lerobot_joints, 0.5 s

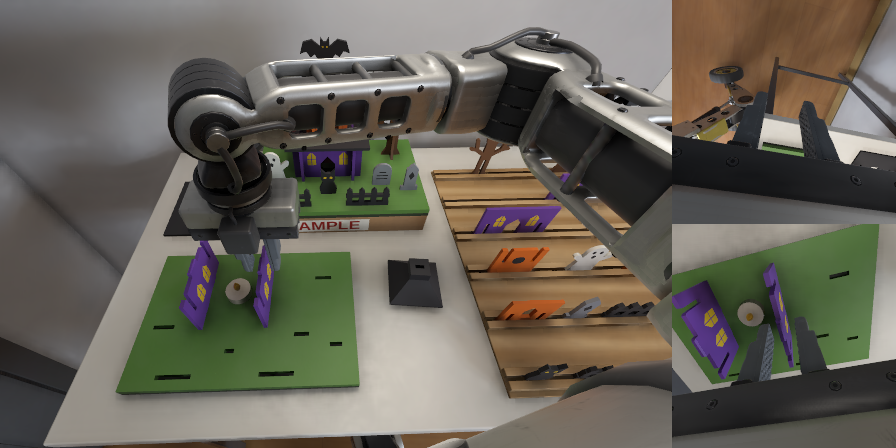R joints 83 16 -85 108 -96 94 -73, 352 5 102, 0 0 -100, -26 -96 0, 24. L joints 118 89 -107 118 95 -99 -76, 331 401 167, 0 0 -100, 97 -26 0, 34. Torso joints 349. Base. Head -17 50. Camera 114 -22 437, 61 -19 -77, -29 -96 0
{"right_j1.pos": 83.0, "right_j2.pos": 15.6, "right_j3.pos": -85.3, "right_j4.pos": 107.7, "right_j5.pos": -95.6, "right_j6.pos": 94.5, "right_j7.pos": -73.2, "right_grip.pos": 21, "left_j1.pos": 117.7, "left_j2.pos": 89.4, "left_j3.pos": -107.1, "left_j4.pos": 117.9, "left_j5.pos": 95.0, "left_j6.pos": -99.2, "left_j7.pos": -76.1, "left_grip.pos": 31, "t1.pos": 348.6, "forward.pos": 0.0, "left.pos": 0.0, "turn_left.pos": 0.0, "pan.pos": -17.0, "tilt.pos": 50.1}

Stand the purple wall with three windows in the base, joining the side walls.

{"right_j1.pos": 87.6, "right_j2.pos": 31.4, "right_j3.pos": -78.4, "right_j4.pos": 116.8, "right_j5.pos": -87.2, "right_j6.pos": 100.0, "right_j7.pos": -68.0, "right_grip.pos": 21, "left_j1.pos": 117.7, "left_j2.pos": 89.4, "left_j3.pos": -107.1, "left_j4.pos": 118.0, "left_j5.pos": 95.0, "left_j6.pos": -99.3, "left_j7.pos": -76.0, "left_grip.pos": 31, "t1.pos": 348.6, "forward.pos": -0.1, "left.pos": 0.0, "turn_left.pos": 0.0, "pan.pos": -17.0, "tilt.pos": 50.0}
